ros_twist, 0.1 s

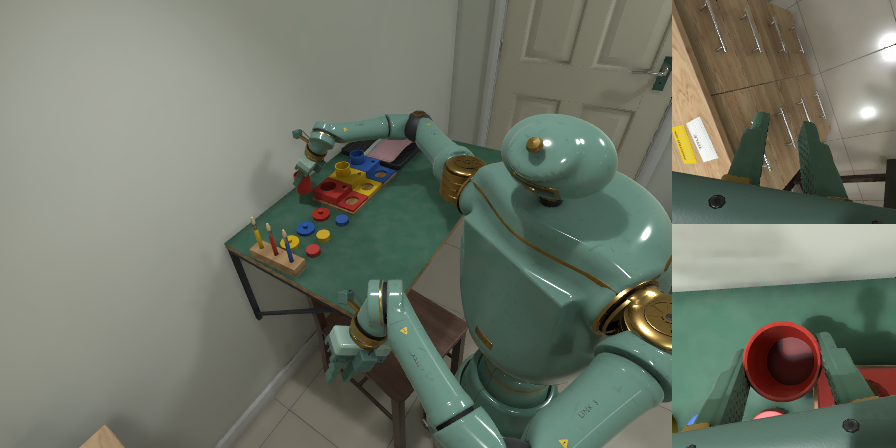R 358 -707 1061, 36 -41 -84, -76 -65 0, 53. L 516 6 1068, 50 -6 -86, -86 11 -50, 25. Base. Camera 590 390 1782, -22 -73 -65, -92 38 -12

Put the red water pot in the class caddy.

right_twist: {linear: {x: -0.156, y: 0.015, z: 0.001}, angular: {x: 0.00, y: 0.00, z: 0.00}}
right_gripper: {position: 0.043}
left_twist: {linear: {x: 0.000, y: 0.000, z: 0.000}, angular: {x: 0.00, y: 0.00, z: 0.00}}
left_gripper: {position: 0.025}
cmd_vel: {linear: {x: 0.000, y: 0.000}, angular: {z: 0.00}}
